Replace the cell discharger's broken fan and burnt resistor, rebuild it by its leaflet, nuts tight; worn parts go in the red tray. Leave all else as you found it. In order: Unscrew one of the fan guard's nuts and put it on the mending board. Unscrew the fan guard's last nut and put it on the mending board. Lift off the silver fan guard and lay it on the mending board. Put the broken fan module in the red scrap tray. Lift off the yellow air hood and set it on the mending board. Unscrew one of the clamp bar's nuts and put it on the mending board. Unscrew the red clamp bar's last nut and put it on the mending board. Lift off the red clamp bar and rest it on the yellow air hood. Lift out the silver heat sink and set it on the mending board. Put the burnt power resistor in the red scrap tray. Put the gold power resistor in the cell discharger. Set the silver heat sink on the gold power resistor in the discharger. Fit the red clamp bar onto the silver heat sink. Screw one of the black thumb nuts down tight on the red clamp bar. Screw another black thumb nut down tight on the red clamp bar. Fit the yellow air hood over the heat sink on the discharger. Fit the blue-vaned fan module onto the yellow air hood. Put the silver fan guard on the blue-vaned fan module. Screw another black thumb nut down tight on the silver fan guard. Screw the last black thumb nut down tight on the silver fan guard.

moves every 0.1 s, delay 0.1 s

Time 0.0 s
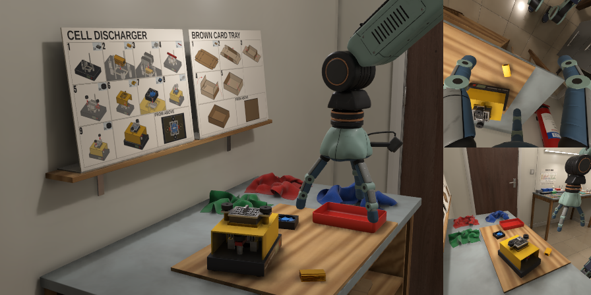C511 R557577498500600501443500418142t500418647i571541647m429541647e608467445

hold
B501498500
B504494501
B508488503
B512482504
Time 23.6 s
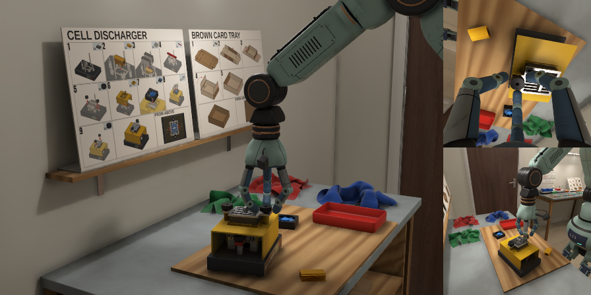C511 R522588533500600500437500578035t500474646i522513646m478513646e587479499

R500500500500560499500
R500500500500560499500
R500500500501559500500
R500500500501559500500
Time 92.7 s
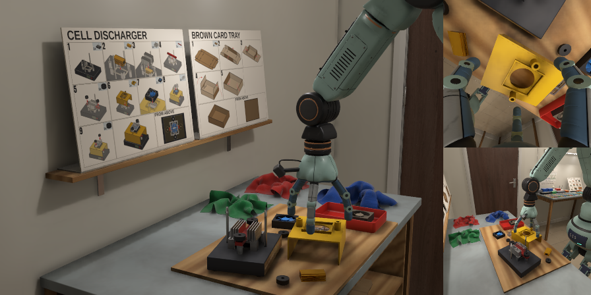C511 R552597545500600500537500593127t500429647i562535647m438536647e598474503

R491474496500515500500t500506499i491495499m509495499
R488476495500518499500t500505500i491495500m510495500
R486479493500519499500t500506500i490494500m510494500
R482484491500519500500t500507500i489494500m511494500
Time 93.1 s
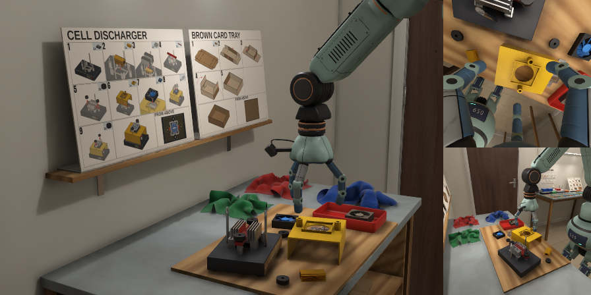C511 R547587543501600500559500580105t500436647i551530647m449530647e600471499

R479488490500518500500t500508500i490494500m510494500
R477493489500518500500t500508500i490494500m510494500
R476498489500517500500t500508500i490494500m510494500
R475500488500517500500t500508500i490494500m510494500
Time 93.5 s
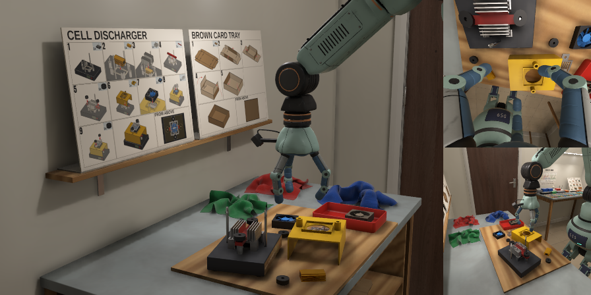C511 R537583539501600500579500562080t500446647i539522647m461522647e597472498

R476500488500516500500t500509500i489494500m510494500
R475500488500516501500t500511500i489494500m510494500
R475500488500516501500t500512500i489494500m511494500
R476500488500516500500t500512500i489494500m511494500
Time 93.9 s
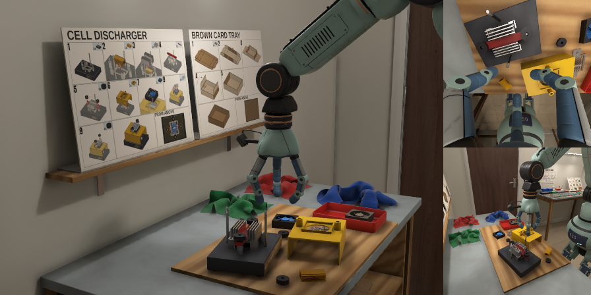C511 R528583534500600500590500543056t500457647i528516647m471516647e593474497

R476502488500516500500t500512500i489494500m511494500
R475504488500517500500t500512500i489494500m511494500
R476506489500517500500t500512500i493496500m509494500
R478509490500517501500t500512500i495497500m505497500
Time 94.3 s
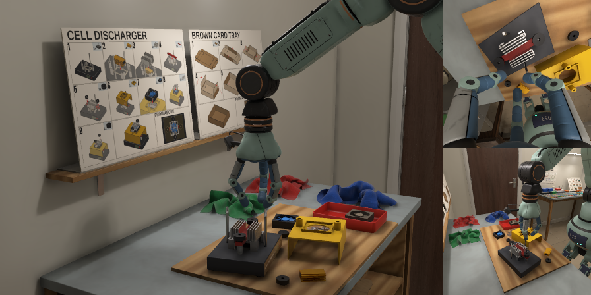C511 R516585528501600500599499516024t500474647i515509647m485509647e585479497

R479513490500517501500t500512500i496498500m504498500
R483514492500515500500t500502499i495497498m504498498
R487513493500512500500t500506497i489494495m510494495
R492508496500507501500t500503499i497498498m503498498
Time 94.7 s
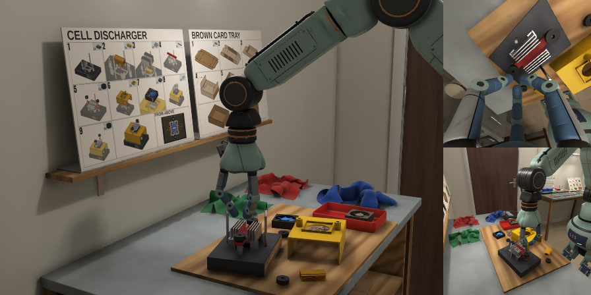C511 R508590525501600500600499494009t500482646i509505645m491505645e578484497

Rt500509497i492495495m508495495
Rt500512495i487493491m513493491
R501499500500500500500t500513493i485491489m516491489
Rt500495503i504503503m496504503
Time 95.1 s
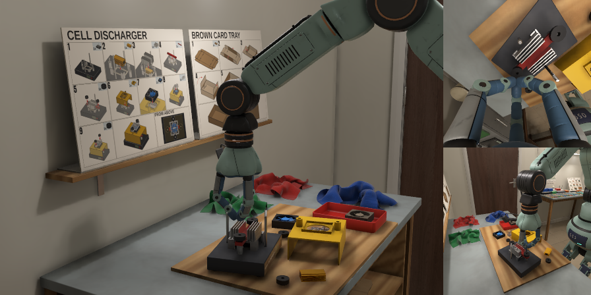C511 R508591524500600500600500492000t500491643i506502643m494502643e578485497

R500501500t500496502i502502502m498502502
R500508500i502502501
R500514500t500499502i504503502m496503502
R500516500
